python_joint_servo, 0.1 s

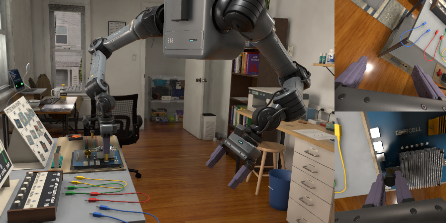R joints 46 62 -98 114 -50 -35 -28, 258 -296 86, 0 1 -100, -38 -93 0, 23. L joints -54 3 38 129 -62 -23 -137, 191 331 171, 53 -28 -80, -8 -96 28, 94. Torso joints 612. Camera 858 932 517, -60 -78 -18, -80 60 3
right.servo_j([0.810, 1.089, -1.718, 1.983, -0.872, -0.612, -0.491])
right.gripper.move(0.023)
left.servo_j([-0.934, 0.060, 0.668, 2.245, -1.080, -0.396, -2.397])
left.gripper.move(0.094)
torso.move(0.612)

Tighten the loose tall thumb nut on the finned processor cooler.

right.servo_j([0.753, 1.096, -1.652, 1.984, -0.884, -0.625, -0.031])
right.gripper.move(0.000)
left.servo_j([-0.934, 0.059, 0.667, 2.244, -1.078, -0.397, -2.399])
